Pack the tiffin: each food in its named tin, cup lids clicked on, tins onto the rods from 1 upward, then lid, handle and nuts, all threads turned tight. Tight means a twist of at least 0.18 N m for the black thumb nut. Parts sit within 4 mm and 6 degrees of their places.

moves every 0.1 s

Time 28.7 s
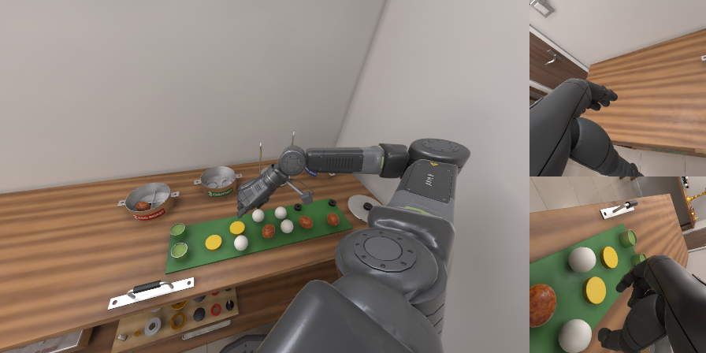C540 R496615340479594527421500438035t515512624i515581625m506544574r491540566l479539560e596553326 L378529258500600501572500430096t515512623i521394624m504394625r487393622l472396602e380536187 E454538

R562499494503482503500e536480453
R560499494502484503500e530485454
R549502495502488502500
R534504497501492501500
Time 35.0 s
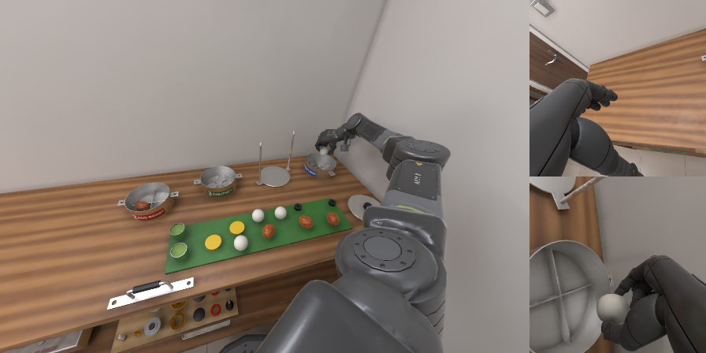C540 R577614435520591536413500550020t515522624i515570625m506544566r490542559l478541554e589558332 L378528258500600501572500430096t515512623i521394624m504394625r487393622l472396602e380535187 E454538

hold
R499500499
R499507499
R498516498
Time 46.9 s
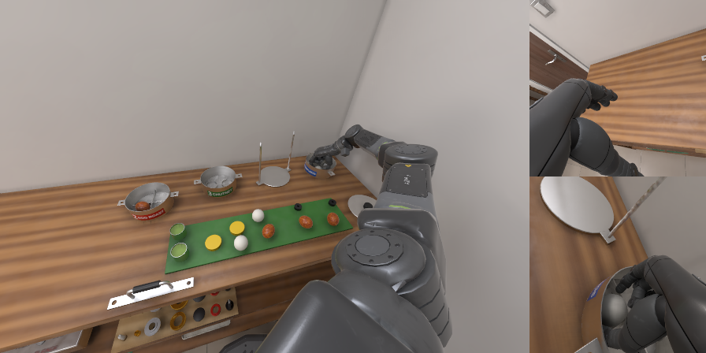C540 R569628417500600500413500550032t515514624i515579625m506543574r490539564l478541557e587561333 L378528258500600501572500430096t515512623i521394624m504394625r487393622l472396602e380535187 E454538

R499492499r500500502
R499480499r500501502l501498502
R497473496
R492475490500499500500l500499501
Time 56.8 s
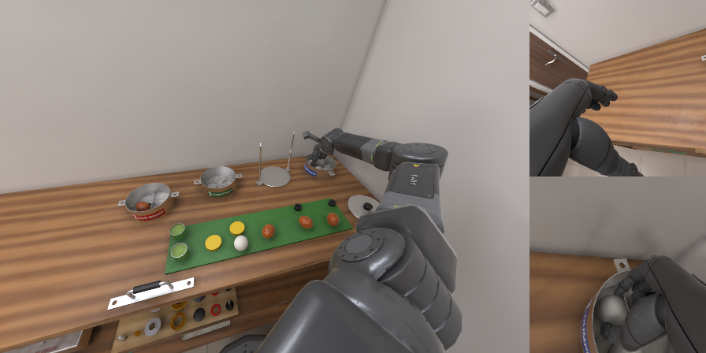C540 R564629430483598505528500596025t515519624i515573626m506544566r490542559l478541554e590560332 L378529258500600501572500430096t515512623i521394624m504394625r487393622l472396602e380536187 E454538

Rt500495500m500500506
Rm500500506r500500502l500500502
Rm500500504r500500502
Rr500500502l500500502
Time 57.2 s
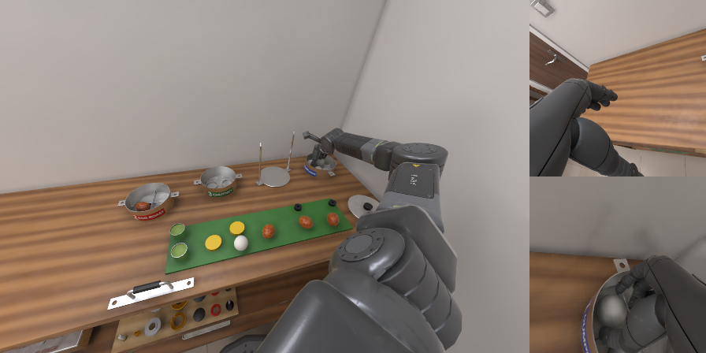C540 R564629430483598505528500596032t514514624i515579626m506544573r490542562l478541557e590560331 L378529258500600501572500430096t515512623i521394624m504394625r487393622l472396602e380536187 E454538

Rr500500502
R500491499r500500502
R500479499
R497472495500498500500r500499501l501499501
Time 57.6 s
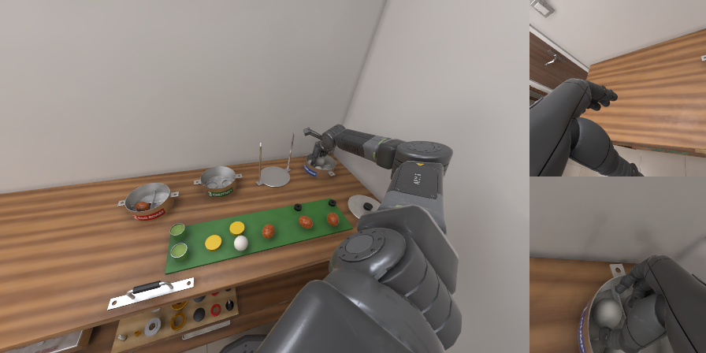C540 R564623430483598505528499596033t514514624i515579626m506544574r490542564l478540558e590558331 L378529258500600501572500430096t515512623i521394624m504394625r487393622l472396602e380536187 E454538

R492475488499494500500r500499501
R483482477499488499500
R473490463500482498500r500499501l500499501
R465495451500475498500e516474480
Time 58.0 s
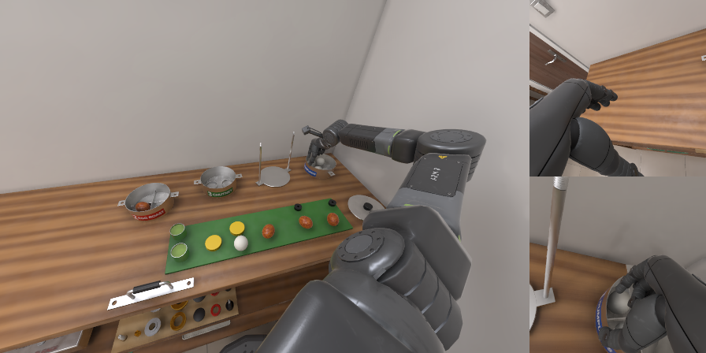C540 R555617418485599502507499600033t515514624i515579626m506544574r490540566l478539559e595549326 L378529258500600501572500430096t515512623i521394624m504394625r487393622l472396602e380536187 E454538

R461498446500470498500e513477481
R460498445500466498500e510479483
R461498446499464498500e508485486
R462498449500463498500e507493489
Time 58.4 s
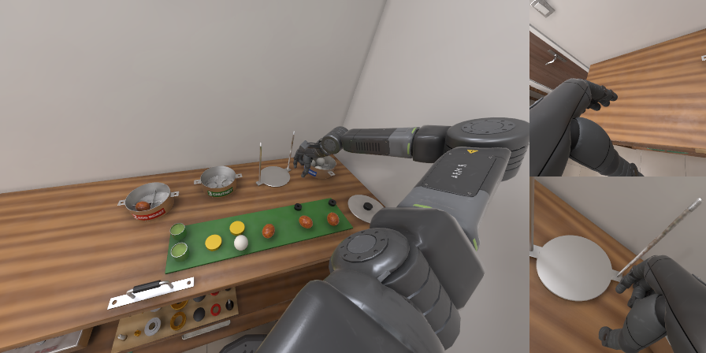C540 R539616395489599495458500591033t515514624i515579626m506544574r490540566l478539560e600540319 L378528258500600501572500430096t515512623i521394624m504394625r487393622l472396602e380535187 E454538

R463498451501462498500e506499492
R464498452501462498500e505504495
R465498453501463499500e503509499
R464498452501462499500
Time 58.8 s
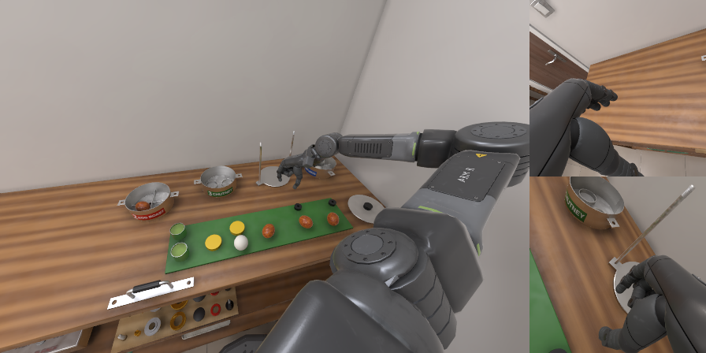C540 R525616374496600494417500555033t515514624i515579626m506544574r490540566l478539560e602541317 L378528258500600501572500430096t515512623i521394624m504394625r487393622l472396602e380535187 E454538

R464498452502463499500
R464498452502463500500
R463498451502463500500
R462498448502463500500
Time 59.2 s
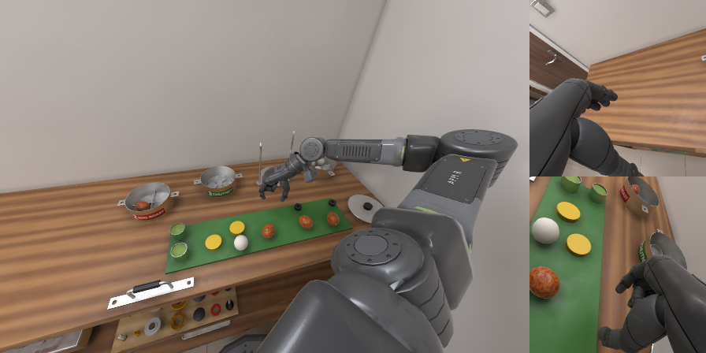C540 R510615353500600496400500503033t515514624i515579626m506544574r490540566l478539560e600546321 L378528258500600501572500430096t515512623i521394624m504394625r487393622l472396602e380535187 E454538

R461498446502464500500
R460497445502466500500
R460497445502470501500
R465499450501476501500
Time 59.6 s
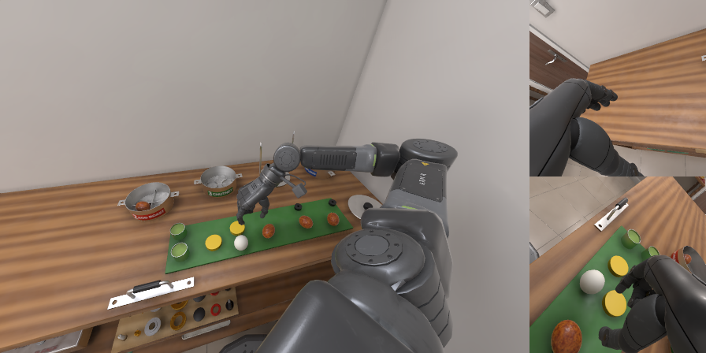C540 R493615330501600500410500456033t515514624i515579626m506544574r490540566l478539560e591557331 L378528258500600501572500430096t515512623i521394624m504394625r487393622l472396602e380535187 E454538

R473501461501483500500
R482505474500489500500
R491512487500495501500
R498513496
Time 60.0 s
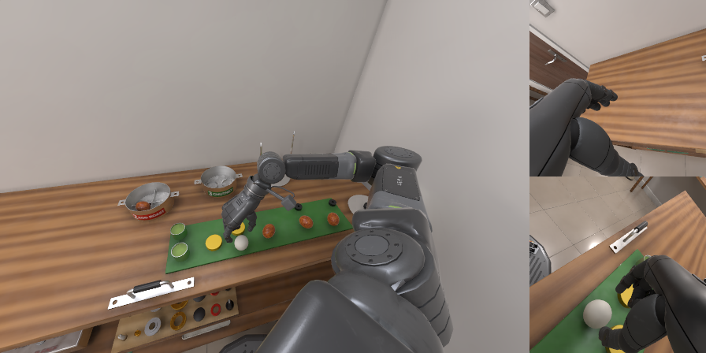C540 R487618321500600501417501444033t515514624i515579626m506544574r490540566l478539560e582565337 L378529258500600501572500430096t515512623i521394624m504394625r487393622l472396602e380535187 E454538

R500507499
hold
hold
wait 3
R501500500
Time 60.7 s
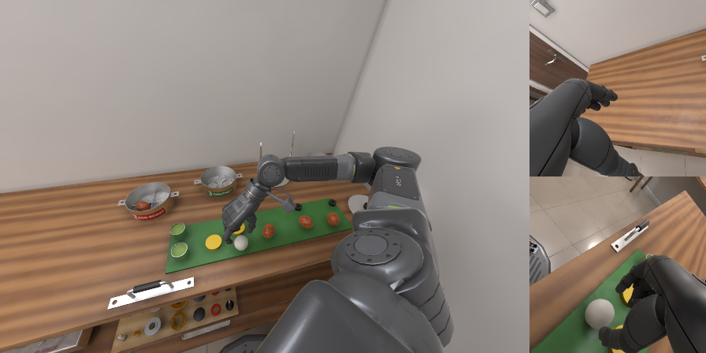C540 R487620321500600501417500444033t515514624i515579626m506544574r490540566l478539560e582566337 L378529258500600501572500430096t515512623i521394624m504394625r487393622l472396602e380535187 E454538

hold
hold
hold
R500508499t500497500i500503500
R500518499499499499500
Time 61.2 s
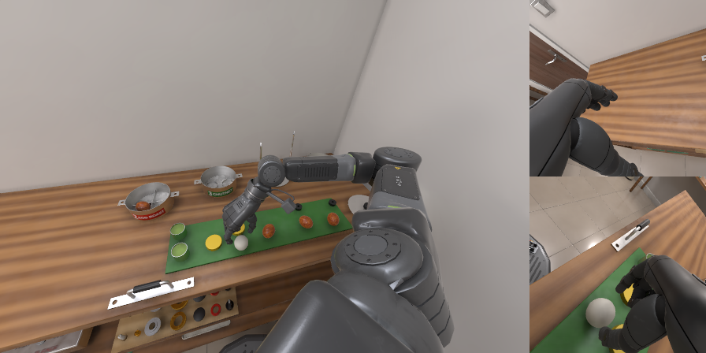C540 R487621321500600501417500444034t514513624i515580626m506544574r490540566l478539560e582566337 L378529258500600501572500430096t515512623i521394624m504394625r487393622l472396602e380535187 E454538

R500521499
R500517500500500500500
R500509500
hold
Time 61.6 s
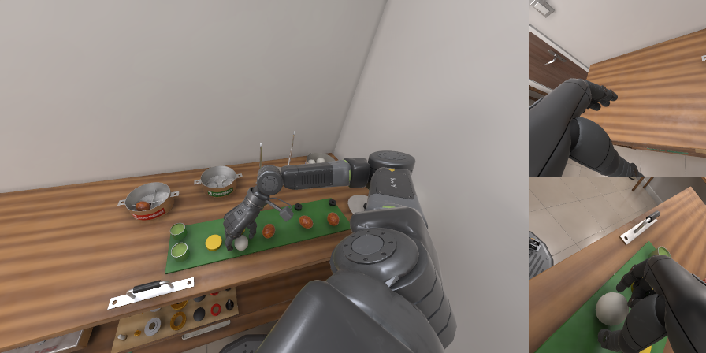C540 R487628321501600500417500444037t514511624i515582626m506544574r490540566l478539560e581569337 L378529258500600501572500430096t515512623i521394624m504394625r487393622l472396602e380535187 E454538

R500499499
hold
Rt500504500i500498500
Rt500506500i500496500
Ri500495500
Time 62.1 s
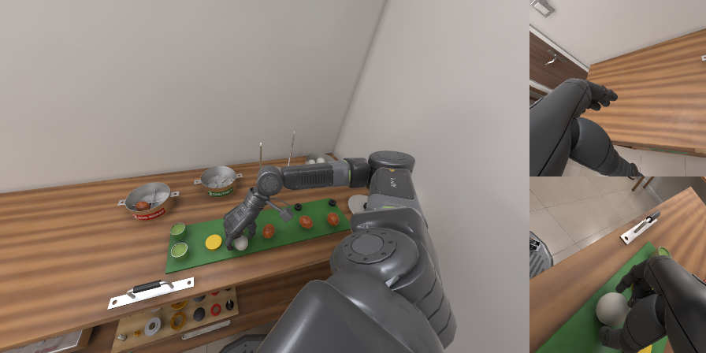C540 R487628321500600500417500444031t514515624i515579626m506544574r490540566l478539560e581569337 L378529258500600501572500430096t515512623i521394624m504394625r487393622l472396602e380535187 E454538

Rt500504500i500495500
Rt500503500i500494500
Rt500503500i500494500
Rt500504500i500494500
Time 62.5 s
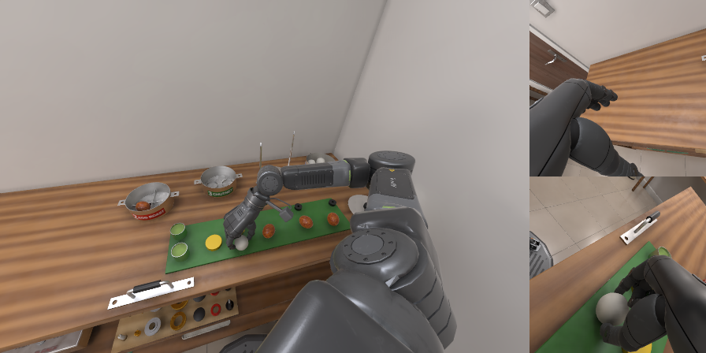C540 R487628321500600500417500444025t515519624i515573626m506544574r490540566l478539560e581569337 L378529258500600501572500430096t515512623i521394624m504394625r487393622l472396602e380535187 E454538

Ri500494500
Rt501502500i501496499
Rt501505499i501494498m500500498r500500497l501501498
R500498499m500500497
R500488500t500507499i500494499m500500497r500500497l501500497
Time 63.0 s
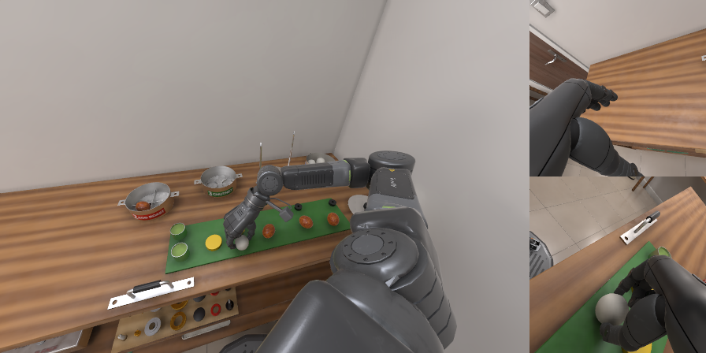C540 R487628321501600500417500444023t515519624i515571625m507544572r490540564l479540558e581569337 L378529258500600501572500430096t515512623i521394624m504394625r487393622l472396602e380535187 E454538

R502478502500501500500m500500497r500500497l500500498
R510477510500505500500m500500497r500500497l500500498
R520481520500511500500i501494499m500500497l500501498
R532483532500517500500
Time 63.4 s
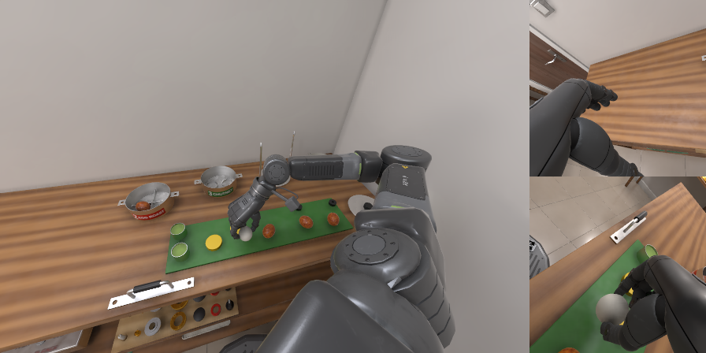C540 R491620325500600500413500451022t515520624i515570625m507544568r490540561l479540555e587562334 L378529258500600501572500430096t515512623i521394624m504394625r487393622l472396602e380535187 E454538

R541484542500523500500m500500498r500501499l500501498
R545485546500528500500e533460464
R545485547500532500500e527466464
R544486547500535500500e521470466
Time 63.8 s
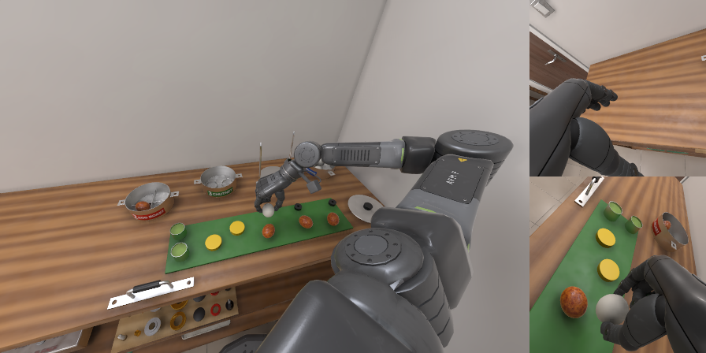C540 R509613345500600500401500489021t515521624i515570625m507544566r490541560l478541553e600545319 L378528258500600501572500430096t515512623i521394624m504394625r487393622l472396602e380535187 E454538

R543490545500536500500r500501499e516475470
R541494544501536499500e510478476
R540496543501536499500e504478483
R540498542500536499500
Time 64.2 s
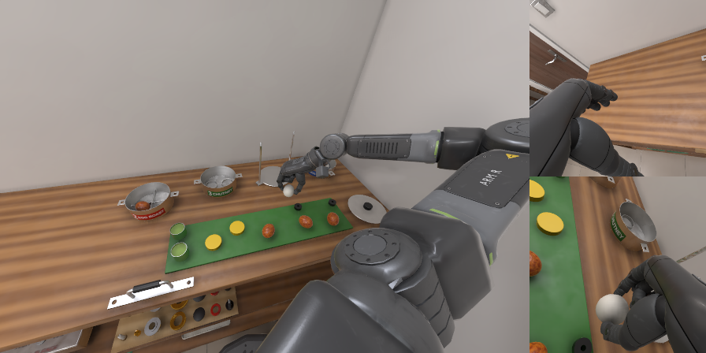C540 R528611364500600500409500542021t515521624i515569625m507544566r490542559l478541553e605535309 L378528258500600501572500430096t515512623i521394624m504394625r487393622l472396602e380535187 E454538

R539498541500536500500
R539499542501536500500
R539499543501536499500
R540499543500535499500
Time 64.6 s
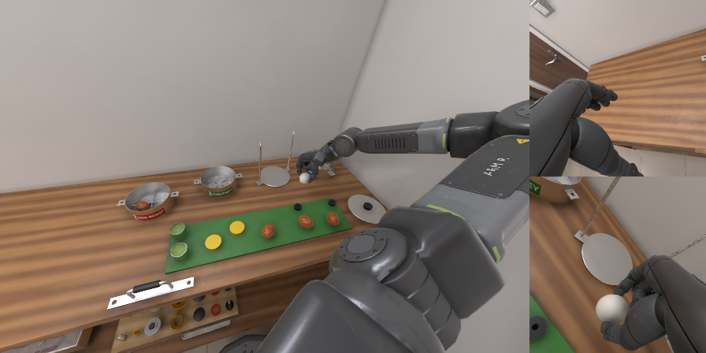C540 R545610383500600500444500583020t515521624i515569625m507544566r490542559l478541553e602526309 L378528258500600501572501430096t515512623i521394624m504394625r487393622l472396602e380535188 E454538

R541499545500536499500
R543500547501536499500
R545500549501534499500
R545499549501531499500
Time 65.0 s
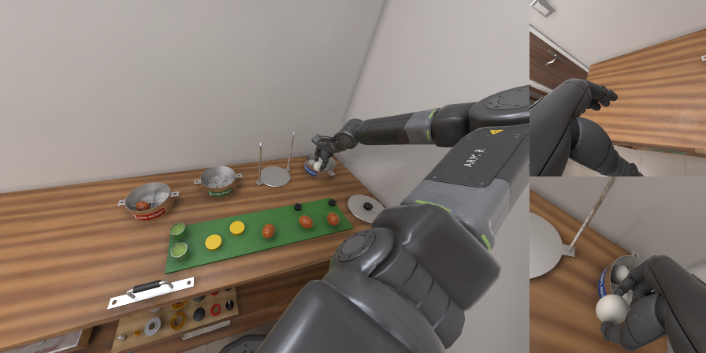C540 R565610403500600500493500600020t515521624i515569625m507544566r490542559l478541553e598527315 L378528258500600501572501430096t515512623i521394624m504394625r487393622l472396602e380535187 E454538

R543499546500527499500
R537500540500521499500
R528502530500514499500
R517508517500508499500
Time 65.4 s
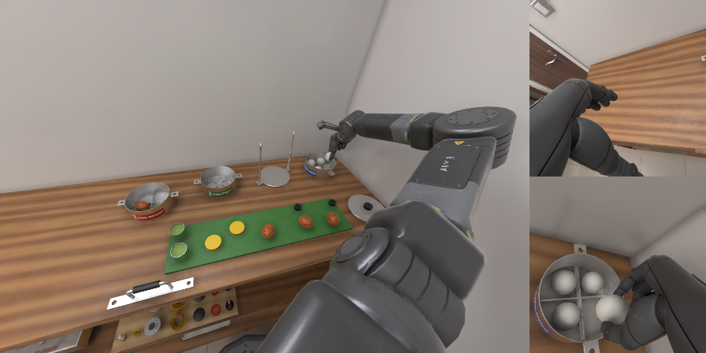C540 R581610420500600499524501597020t515521624i515569625m507544566r490542559l478541553e595538323 L378528258500600501572500430096t515512623i521394624m504394625r487393622l472396602e380535187 E454538

R507513507501504500500
R501509501
hold
R499499499500500499500
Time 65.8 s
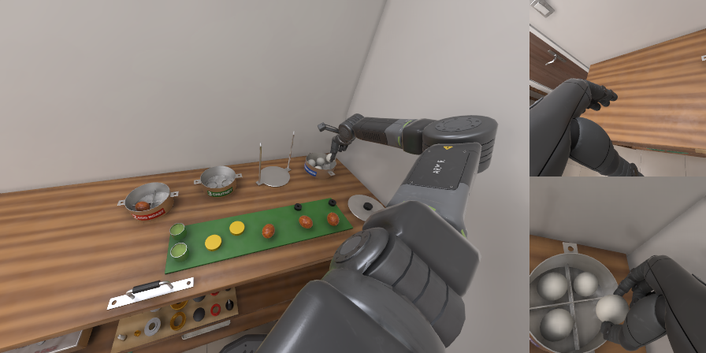C540 R583614422500600500528500596020t515521624i515569625m507544566r490542559l478541553e594542325 L378528258500600501572500430096t515512623i521394624m504394625r487393622l472396602e380535187 E454538

hold
hold
hold
hold
R498499499
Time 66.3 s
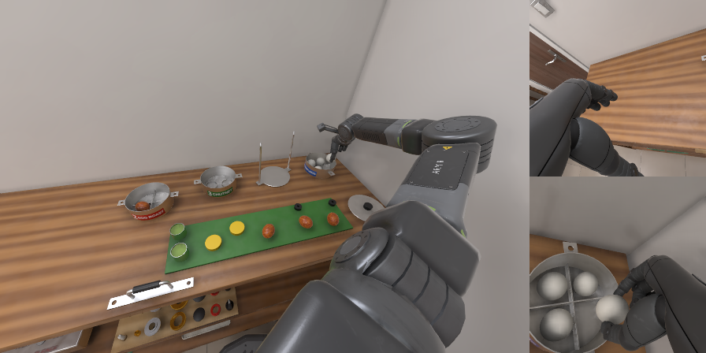C540 R583614422500600500528500596020t515521624i515569625m507544566r490542559l478541553e594542325 L378528258500600501572500430096t515512623i521394624m504394625r487393622l472396602e380535187 E454538

hold
hold
R499498499
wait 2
R500507499
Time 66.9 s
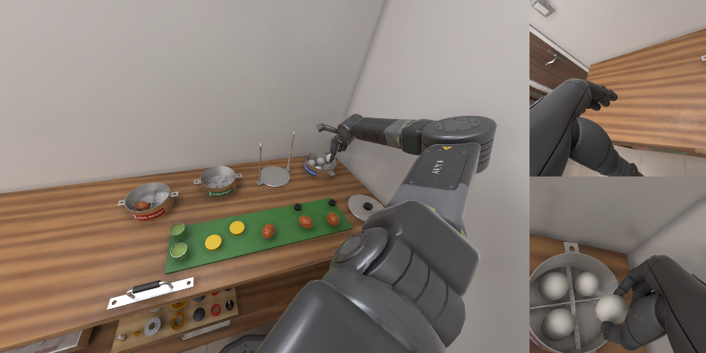C540 R582614422500600500528500596020t515521624i515569625m507544566r490542559l478541553e594542325 L378528258500600501572500430096t515512623i521394624m504394625r487393622l472396602e380535187 E454538

R500517499
R500524500
R500525500500500500500
R499522499
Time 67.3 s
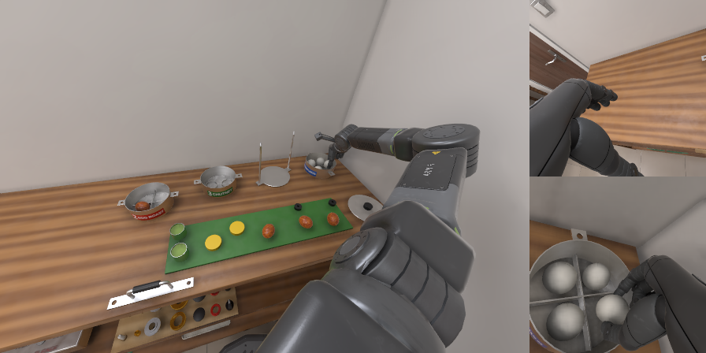C540 R582625422500600500528500596020t515521624i515569625m507544566r490542559l478541553e593547327 L378528258500600501572500430096t515512623i521394624m504394625r487393622l472396602e380535187 E454538

R500515499
R499507499
hold
hold
hold
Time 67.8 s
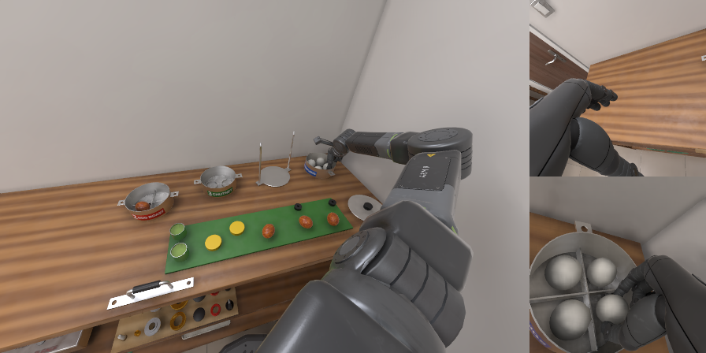C540 R582628422500600500528500596020t515521624i515569625m507544566r490542559l478541553e593549328 L378528258500600501572500430096t515512623i521394624m504394625r487393622l472396602e380535187 E454538

Ri500497500
Rt500501500i500499500
Rt500499500i500501500
Rt500498500
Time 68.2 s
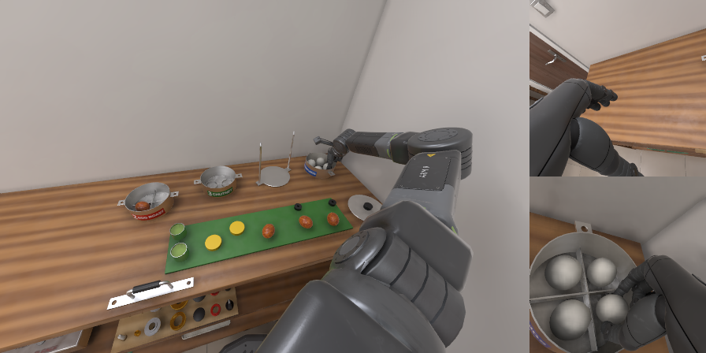C540 R582628422500600500528500596021t515521624i515570625m507544566r490542559l478541553e593549328 L378528258500600501572500430096t515512623i521394624m504394625r487393622l472396602e380535187 E454538

Rt500498500i500502500
Rt500497500i500504500
Rt500494500i500508500m500500504r500500502l500499502
R500499499i500507500m500500506l500499504
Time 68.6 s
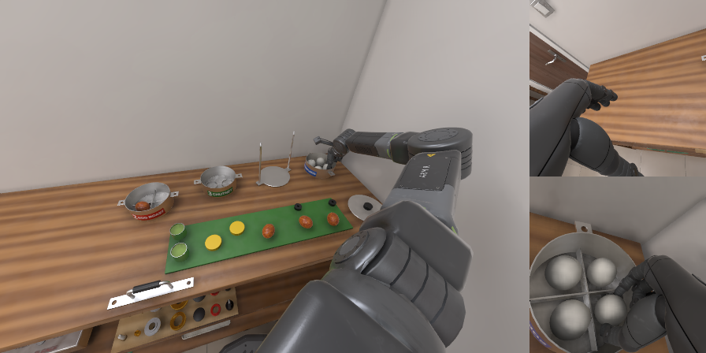C540 R582628422500600500528500596027t515517624i515575625m507544567r490542559l478540554e593549328 L378528258500600501572500430096t515512623i521394624m504394625r487393622l472396602e380535187 E454538

Rm500500506
Ri500502500r500500502l501499504
R499497499i500502500m500500502
R499486499r499500502l500500502
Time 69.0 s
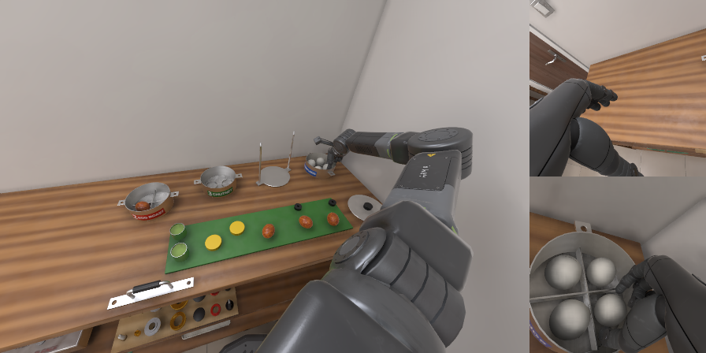C540 R583628422500600500528500596033t515514624i515579625m507544573r490542562l479539559e593549328 L378528258500600501572500430096t515512623i521394624m504394625r487393622l472396602e380535187 E454538

R499475499r499500502l500500501
R494473494500499500500r500500502
R485478487500497500500
R472485476500494500500r500499501
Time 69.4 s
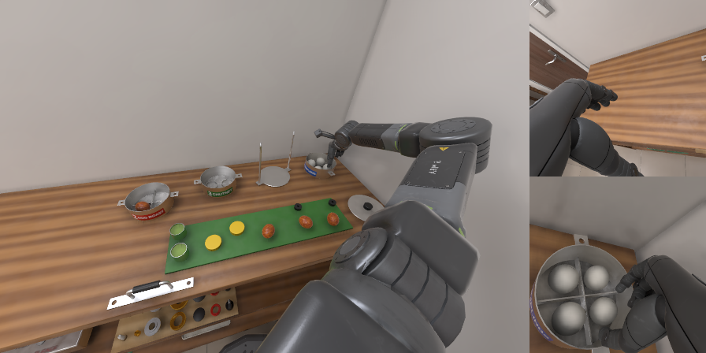C540 R579619420500600500526500597033t515514624i515580625m507544574r490542564l479539560e594541325 L378528258500600501572500430096t515512623i521394624m504394625r487393622l472396602e380535187 E454538

R461493467500493500500r500499501
R454497460500491500500
R451498458500490500500r500499501
R450498457499489500500
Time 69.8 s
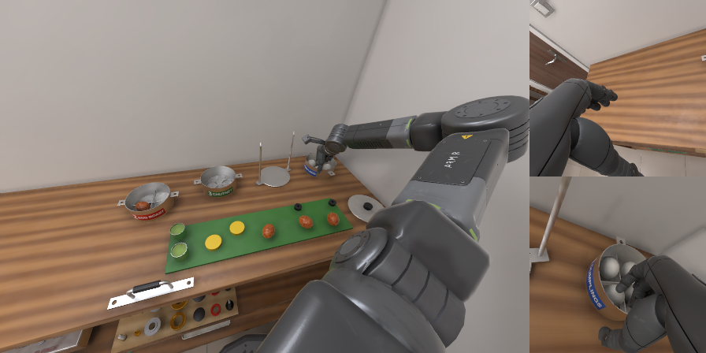C540 R561617404501600501514499599033t515514624i515580625m507544574r490540566l479539560e596531320 L378528258500600501572500430096t515512623i521394624m504394625r487393622l472396602e380535187 E454538

R449498457499488501500
R449498457499486501500
R450498457500486500500
R450497458500485500500
